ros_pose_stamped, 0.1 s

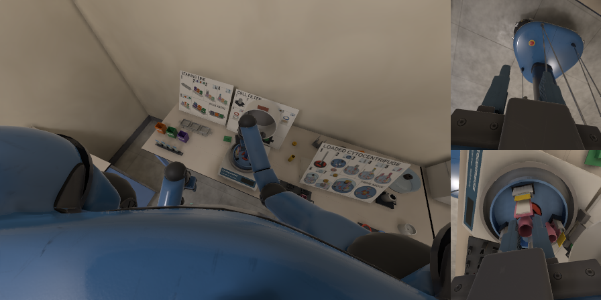R 520 4 209, 0 0 -100, 95 32 0, 20. L 236 223 221, 0 0 -100, 6 -100 0, 44. Base. Camera 93 13 954, 46 10 -88, 20 -98 0
right_pose: {position: {x: 0.5195, y: 0.0035, z: 0.2088}, orientation: {x: 0.582, y: 0.813, z: 0.000, w: 0.002}}
right_gripper: {position: 0.0202}
left_pose: {position: {x: 0.2360, y: 0.2232, z: 0.2209}, orientation: {x: 1.000, y: 0.030, z: -0.002, w: 0.000}}
left_gripper: {position: 0.0439}
base: {forward: 0.0000, left: 0.0000, turn_left: 0.000}

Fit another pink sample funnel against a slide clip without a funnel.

right_pose: {position: {x: 0.5193, y: 0.0055, z: 0.2076}, orientation: {x: 0.580, y: 0.815, z: 0.000, w: 0.002}}
right_gripper: {position: 0.0142}
left_pose: {position: {x: 0.2358, y: 0.2232, z: 0.2209}, orientation: {x: 1.000, y: 0.030, z: -0.002, w: 0.000}}
base: {forward: 0.0000, left: 0.0001, turn_left: 0.000}
